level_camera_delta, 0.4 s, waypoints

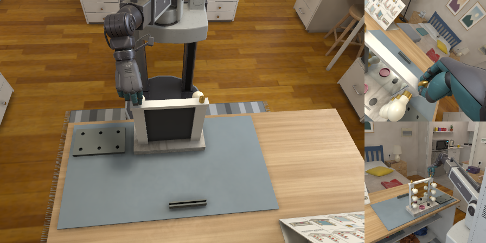R -119 652 525, -1 100 -2, 24 -2 -97, 11, tips 16 34 121, 24 60 122, 7 61 123, -8 30 69, -17 31 62. Base. Camera 973, 4 83 56, 100 -5 0

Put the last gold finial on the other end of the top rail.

R500504500501500499489t501512495i499494498m500493497r500500495l501500496 B500500500
